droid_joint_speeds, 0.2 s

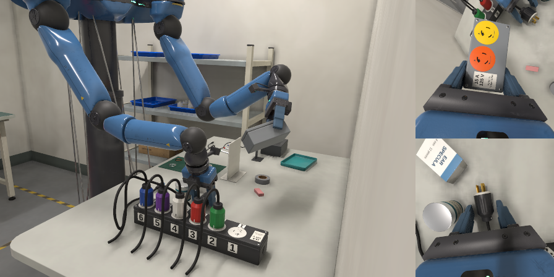R joints -27 31 61 20 -91 92, 522 98 30, -15 30 -94, 90 44 0, 51. L joints 24 27 98 44 -106 51, 613 292 247, 43 -53 -73, -66 37 -66, 74. Torso joints 680. Base. Camera 1217 -420 471, -77 58 -27, 60 80 4

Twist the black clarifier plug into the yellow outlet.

[-0.03, 0.01, -0.15, 0.00, 0.14, -0.01, 0.46, 0.00, 0.00, 0.00, 0.00, 0.00, 0.00, 0.32, 0.000, 0.000, 0.000, 0.00]
